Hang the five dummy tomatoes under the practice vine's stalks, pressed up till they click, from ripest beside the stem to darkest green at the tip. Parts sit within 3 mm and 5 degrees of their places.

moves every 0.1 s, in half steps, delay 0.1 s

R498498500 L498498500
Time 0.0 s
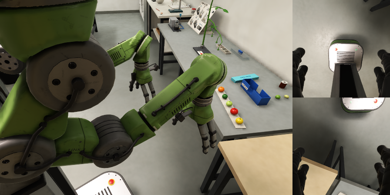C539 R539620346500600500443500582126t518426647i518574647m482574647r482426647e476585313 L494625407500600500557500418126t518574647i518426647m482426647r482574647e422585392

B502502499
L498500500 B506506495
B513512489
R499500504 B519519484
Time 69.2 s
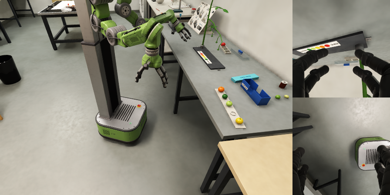C539 R504621434500600500406500535126t518426647i518574647m482574647r482426647e458583490 L595640635567569474536500593047t518531646i518468647m482469647r482531646e485601615

B474571465
B474569466
B475567467
B476566467
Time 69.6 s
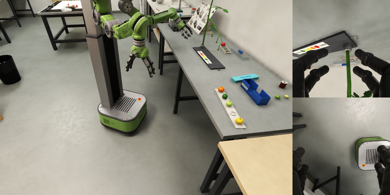C539 R489621460500600500410500545126t518426647i518574647m482574647r482426647e449583520 L601640650564569467545500589047t518531646i518468647m482469647r482531646e489601642

B477563468
B477560470
B478557472
B480554474
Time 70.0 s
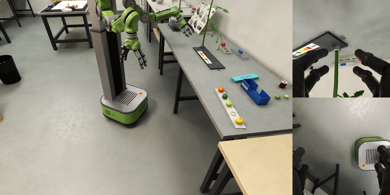C539 R478621483500600500415500553126t518426647i518574647m482574647r482426647e444583547 L607640663561569461553500585047t518531646i518468647m482469647r482531646e495601665

B481550476
B482546477
B484541479
B486537481
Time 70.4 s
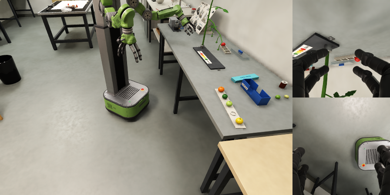C539 R472621503500600500419500559126t518426647i518574647m482574647r482426647e442583570 L613640673558569457559500580047t518531646i518468647m482469647r482531646e501601683

B487533484
B489529486
B491524488
B492519490
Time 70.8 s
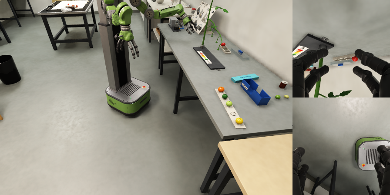C539 R468621517500600500422500563126t518426647i518574647m482574647r482426647e441583585 L617640679556569454563500577047t518531646i518468647m482469647r482531646e506601695

B494514493
B496509496
hold
hold
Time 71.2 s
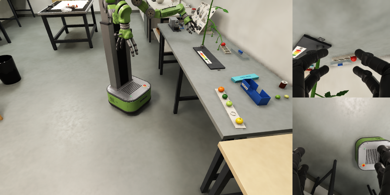C539 R466621523500600500423500564126t518426647i518574647m482574647r482426647e441583591 L619640682555569453565500576047t518531646i518468647m482469647r482531646e509601700

hold
B502502500
B509507500
B520516500
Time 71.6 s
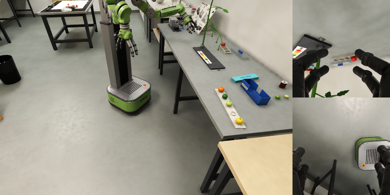C539 R466621522500600500423500564126t518426647i518574647m482574647r482426647e442583592 L619640682555569453565500576047t518531646i518468647m482469647r482531646e509601700

B531524500
B540531500
B547535500
B551538501
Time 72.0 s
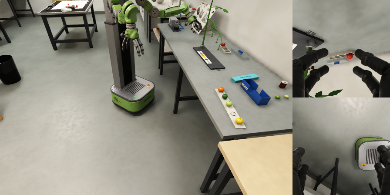C539 R480621523500600500423500564126t518426647i518574647m482574647r482426647e456583592 L633639682555569453565500576047t518531646i518468647m482469647r482531646e524601700

B551538501
B547536500
B541531500
B533525500
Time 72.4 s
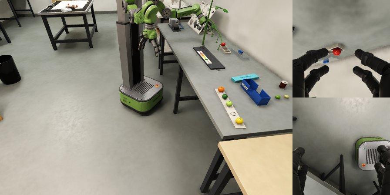C539 R508621522499600500423499564126t518426647i518574647m482574647r482426647e482582591 L661641682555570453565500576047t518531646i518468647m482469647r482531646e549601700

B523518500
B512509500
hold
hold
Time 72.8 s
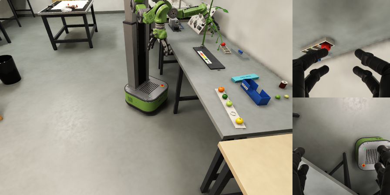C539 R521621523499600500423499564126t518426647i518574647m482574647r482426647e495582592 L674641682555570453565500576047t518531646i518468647m482469647r482531646e562601700

hold
hold
hold
hold
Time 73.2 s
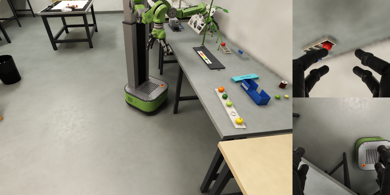C539 R519621522500600500423500564126t518426647i518574647m482574647r482426647e495582591 L672640682555569453565500576047t518531646i518468647m482469647r482531646e562601700

hold
hold
hold
hold
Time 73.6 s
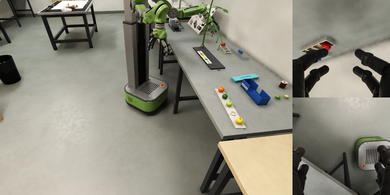C539 R521621522500600500423500564126t518426647i518574647m482574647r482426647e495583591 L673640682555569453565500576047t518531646i518468647m482469647r482531646e562601700

L502502492498502500500
L508506481498506498500
L514512464497514497500
L519518449495520497500
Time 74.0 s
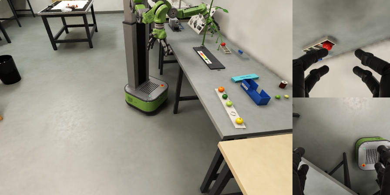C539 R520621522500600500423500564126t518426647i518574647m482574647r482426647e495583591 L674641680555569452566500575047t518531646i518468647m482469647r482531646e563601700

L524520438493524494500
L525522434493526492500
L521520441493522494500
L517514452495518495500
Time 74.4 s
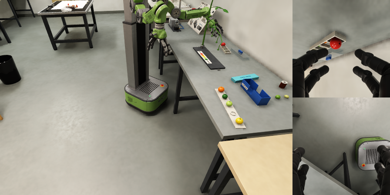C539 R520621522500600500423500564126t518426647i518574647m482574647r482426647e495583591 L679645667548565441578500563047t518531646i518468647m482469647r482531646e572602699

L511508468497512497500
L507504479497508497500
hold
hold
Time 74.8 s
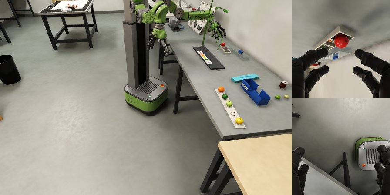C539 R520621522500600500423500564126t518426647i518574647m482574647r482426647e495583591 L682648659543562434584500555047t518531646i518468647m482469647r482531646e578601698

hold
hold
L503506495
L509514486
L519528471
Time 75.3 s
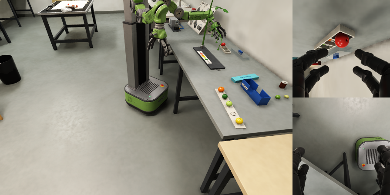C539 R520621522500600500423500564126t518426647i518574647m482574647r482426647e495583591 L682648658543561434584500555047t518531646i518468647m482469647r482531646e578601698

L525536462
L522538464502500500500
L519532471
L513522480
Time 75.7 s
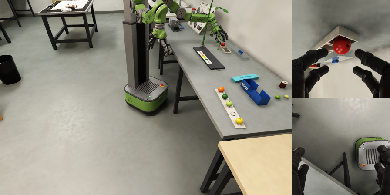C539 R520621522500600500423500564126t518426647i518574647m482574647r482426647e495583591 L687655652543562434584500554047t518531646i518468647m482469647r482531646e584600696

L505514489
L501506496
hold
hold
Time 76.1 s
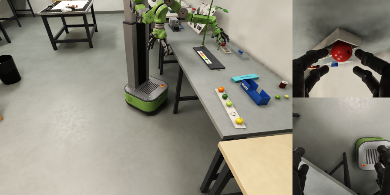C539 R520621522500600500423500564126t518426647i518574647m482574647r482426647e495582591 L689658649543562434584500554047t518531646i518469646m482469647r482531646e587600695

hold
Lt500498500i500502500m500503500r500498500
L498500500t500492500i500508500m500509500r500492500
Lt500489500i500511500m500512500r500488500
L500500500t500489500i500511500m500513500r500488500
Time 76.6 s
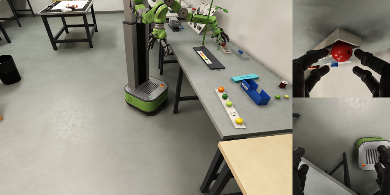C539 R520621522500600500423500564126t518426647i518574647m482574647r482426647e495583591 L689658648543562434584500555043t518529646i518470646m482471647r482529646e587600695

Lt500503500m500511499r500489500
Lt500496498i500507498m500505498r500496498
Lt500490496i500514495m500509495r500491496
Lt500483494i500518493m500513493r500488493
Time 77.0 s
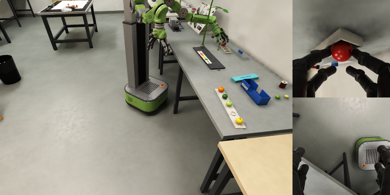C539 R520621522500600500423500564126t518426647i518574647m482574647r482426647e495583591 L689658648543562434584500555034t518526647i518476647m482484646r482517646e588600695

Lt500485495r500489495
Lt500484495i500520494m500508497r500492497
hold
hold
hold
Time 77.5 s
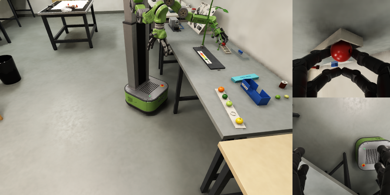C539 R520621522500600500423500564126t518426647i518574647m482574647r482426647e495583591 L689658648543562434584500555031t518523646i518476646m482494641r482507641e587600695

hold
L498494502
L498486502
L500472502t500487496i500518494m500501500r500499500
L498464502498500500500t500492498i500512497m500495502r500505502
L498468502t500493499i500510498m500494503r500507503
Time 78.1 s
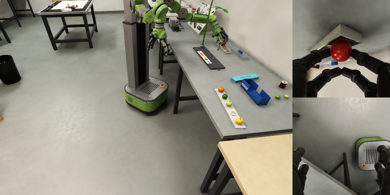C539 R520621522500600500423500564126t518426647i518574647m482574647r482426647e495582591 L689656648543562434584500555031t518523646i518475646m482494641r482507642e587600695

L498476500
L498488500
Lr500501500
L500498502
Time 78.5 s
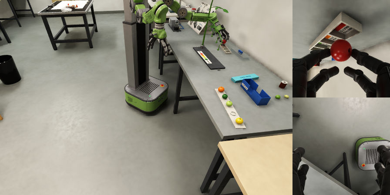C539 R520621522500600500423500564126t518426647i518574647m482574647r482426647e495582591 L689651648543562434584500555032t518523647i518475647m482489644r482513644e586599695

hold
hold
hold
L492496510
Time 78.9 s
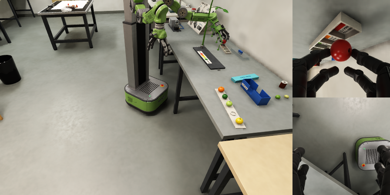C539 R520621522500600500423500564126t518426647i518574647m482574647r482426647e495582591 L689651648543561434584500555032t518523647i518475647m482488644r482513644e586599695

L483494523
L472490543507504497500
L465486556515508497500
L464486562525510497500t500492497i500512496m500501499r500499499
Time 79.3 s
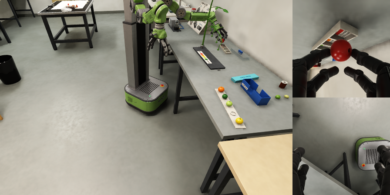C539 R520621522500600500423500564126t518426647i518574647m482574647r482426647e495582591 L685650655543563435585498553032t518523647i518475647m482488644r482513644e582600697

L469490557533514499500t500491497i500514496m500503499r500497499
L474492552537516498500t500489496i500516495m500504498r500495498
L480492547539516498500t500488496i500517495m500506498r500494498
L482494545539516498500t500486495i500519493m500506497r500494497
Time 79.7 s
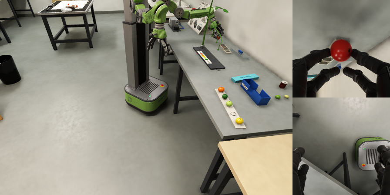C539 R520621522500600500423500564126t518426647i518574647m482574647r482426647e495582591 L679648667538576448589485543032t518523647i518475647m482491643r482510643e578600698

L484496544537516498500t500485495i500522493m500506497r500494498
L484496544538516496500
L484498546540516496500i500521493
L483496548539516498500
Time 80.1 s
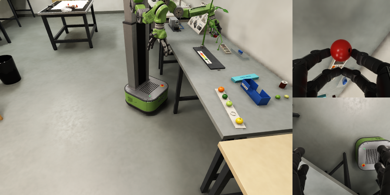C539 R520621522500600500423500564126t518426647i518574647m482574647r482426647e495583591 L675648676535587466592473527031t518523647i518476646m482494641r482507642e576599698

L483502550537514498500
L482514553537514498500
L482528555535514497500
L486542544523510497500
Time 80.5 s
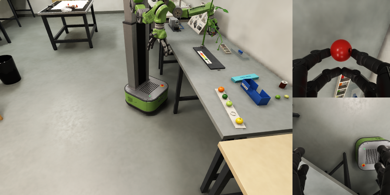C539 R520621522500600500423500564126t518426647i518574647m482574647r482426647e495583591 L672650687534593486594467509031t518523647i518476646m482494641r482507642e574600697

L490552528511504498500
L495544513
L499528506
L498512502500500500500t500487496i500518495m500501500r500499500
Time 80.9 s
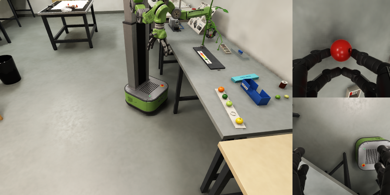C539 R520621522500600500423500564126t518426647i518574647m482574647r482426647e495583591 L671660693535594492594466503031t518523647i518476646m482494641r482507642e572602698

Lt500492497i500512497m500495502r500505502
Lt500493498i500510498m500494503r500507503
Li500510497r500506502
Lm500497501
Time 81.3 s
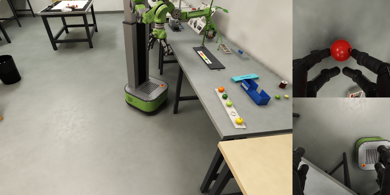C539 R520621522500600500423500564126t518426647i518574647m482574647r482426647e495583591 L670661693534594492594466503032t518523647i518475647m482490643r482512644e572603698

L500502500
L500506500
L498508502
L498506502
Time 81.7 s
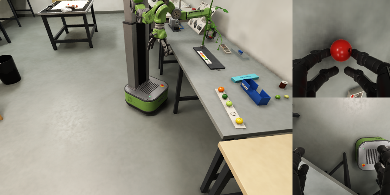C539 R520621522500600500423500564126t518426647i518574647m482574647r482426647e495583591 L671662693534594492594466503032t518523647i518475647m482488644r482514644e572603698

hold
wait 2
Lt500496499i500505499
Lt500499500i500501500
Lt500501500i500499500m500499500r500501500
